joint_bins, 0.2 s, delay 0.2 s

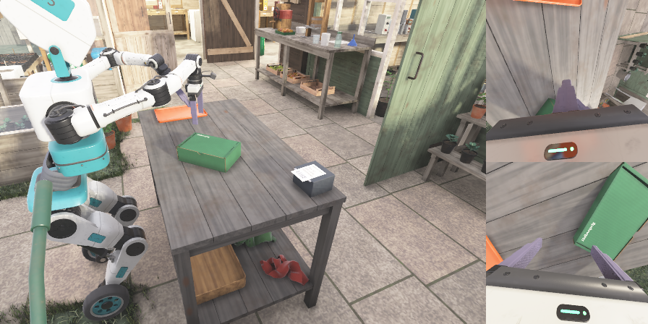R joints 99 -5 -86 43 -86 99 -100, 563 18 150, 0 0 -100, -51 -86 -1, 126. L joints 105 52 -97 106 -94 62 -34, 565 169 158, 47 -28 -84, 88 5 47, 0. Torso joints 246. Base. Camera 189 -1203 689, 38 75 -54, 89 -45 1

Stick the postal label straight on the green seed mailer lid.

127 158 128 167 123 118 149 198 128 122 129 127 127 130 139 0 128 128 128 128
